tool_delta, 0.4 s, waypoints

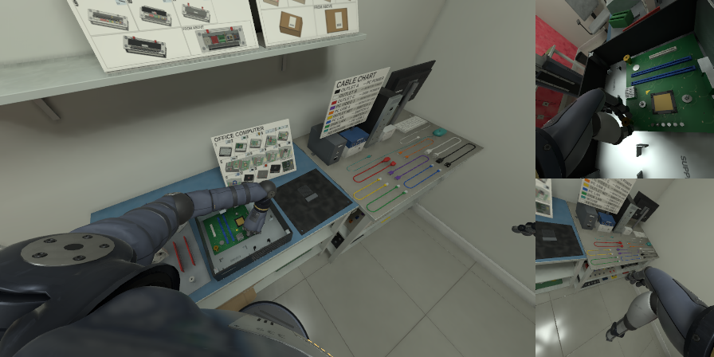R 513 353 106, 0 100 0, 37 0 93, 96, tips 15 -12 123, 21 106 124, 4 106 125, -13 107 122, -28 104 102. L -61 744 347, 7 99 10, 57 -13 81, 11, tips 16 -34 124, 24 -58 125, 6 -62 125, -10 -41 57, -22 -41 52. Base. Camera 787, 0 76 65, 100 0 0

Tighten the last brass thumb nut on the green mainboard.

R500500500 L496499500501499501489t495493498i499502499m500503499r500498499l500499499 B500500500
